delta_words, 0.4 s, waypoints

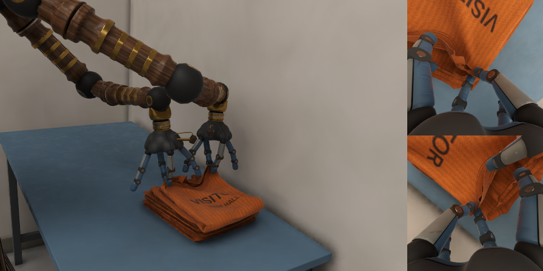R 72 560 1408, -1 98 -19, -56 15 82, 0, tips 0 -12 183, 116 0 177, 0 6 182, -115 0 177. L -82 561 1268, 16 98 -9, 42 -15 -90, 0, tips 0 9 181, 115 0 177, -1 -11 182, -123 0 175. Base. Camera 1489, 2 30 96, 100 -7 0

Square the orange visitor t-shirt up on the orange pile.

R left 22 up 2 away 28 tipnear 4 cw 1 tipright 3t500538472i500500500m500450460r499500500 L left 26 up 2 away 23 tipnear 4 ccw 2 tipright 2 open 1t500464475i500500500m500549459r493500495 B500500500
